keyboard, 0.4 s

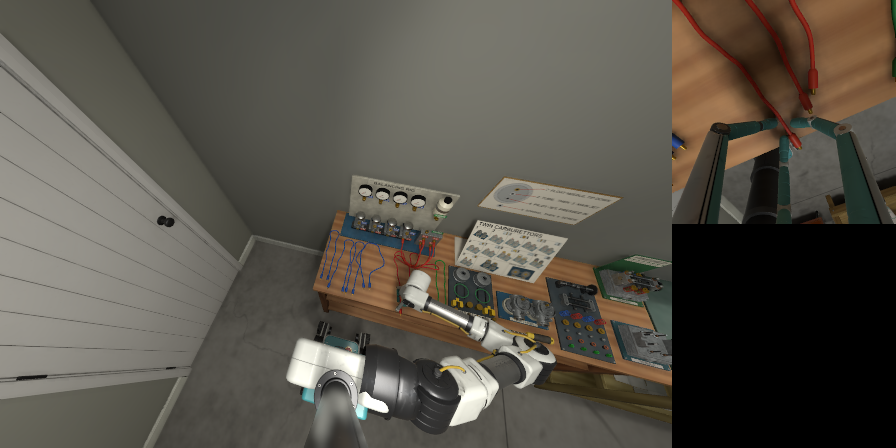R 315 1168 226, -2 100 -9, 33 -8 -94, 23, tips 0 -18 200, 15 9 200, -15 9 200. Base. Camera 1184, 0 86 51, 100 1 0

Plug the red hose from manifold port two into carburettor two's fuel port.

> f2 s1 x23 thumb 0 9 0 index -7 -4 0 middle 7 -3 0
